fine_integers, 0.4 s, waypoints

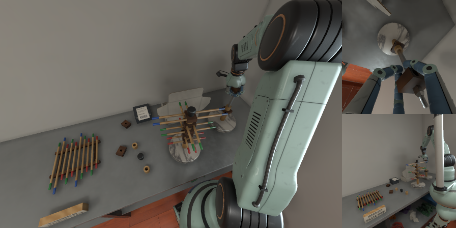R 418 -350 284, 0 -24 -97, 2 -97 24, 9, tips 0 1 144, 18 9 145, -15 7 145. Base. Head -22 50. Camera 39 181 766, 59 -24 -77, -38 -93 0
41843,-35040,28384,28965,290,6,879,0,134,14350,1768,866,14475,-1457,699,14480,0,0,0,-3860,8782

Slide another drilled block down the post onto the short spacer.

41778,-35050,28293,28976,293,-10,407,0,2042,13214,-724,-448,12975,836,-479,12975,5,-26,-2,-3855,8780
